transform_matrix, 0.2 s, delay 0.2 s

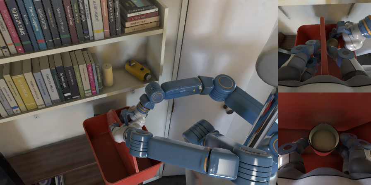R 111 483 325, -28 53 -80, 88 48 1, 62, tips 0 -45 116, 15 42 117, -15 38 117. L 24 494 442, 71 38 -59, 47 -88 -1, 2, tips 0 12 115, 15 -15 116, -15 -9 120. Camera -539 396 1182, 72 4 -69, 6 -100 0
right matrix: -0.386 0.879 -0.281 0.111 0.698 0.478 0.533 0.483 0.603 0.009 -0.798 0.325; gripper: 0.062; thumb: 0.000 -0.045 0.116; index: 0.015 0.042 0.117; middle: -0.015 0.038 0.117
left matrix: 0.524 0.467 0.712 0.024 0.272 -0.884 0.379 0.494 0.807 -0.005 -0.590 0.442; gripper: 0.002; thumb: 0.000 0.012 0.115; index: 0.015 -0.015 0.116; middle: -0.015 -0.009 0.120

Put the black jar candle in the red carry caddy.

right matrix: -0.397 0.878 -0.267 0.109 0.725 0.479 0.495 0.486 0.562 0.003 -0.827 0.313; gripper: 0.048; thumb: 0.000 -0.042 0.116; index: 0.013 0.040 0.117; middle: -0.013 0.036 0.117
left matrix: 0.524 0.467 0.712 0.023 0.270 -0.884 0.381 0.494 0.808 -0.007 -0.590 0.443; gripper: 0.000; thumb: -0.001 -0.010 0.096; index: 0.014 0.003 0.104; middle: -0.009 0.008 0.110
